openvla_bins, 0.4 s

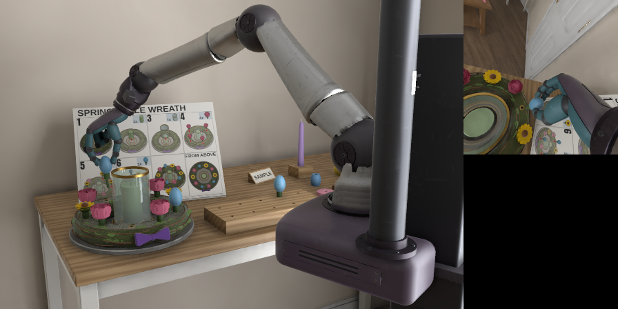R -327 13 1304, 2 97 23, -100 4 -6, 22, tips 15 26 124, 24 63 125, 6 63 126, -10 43 56, -22 42 51. Base. Camera 1273, -1 -97 -23

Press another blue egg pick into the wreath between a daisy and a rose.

127 138 130 128 128 128 20 128 124 130 128 131 129 128 129 128 128 128 128 128 128 128 128 128 128
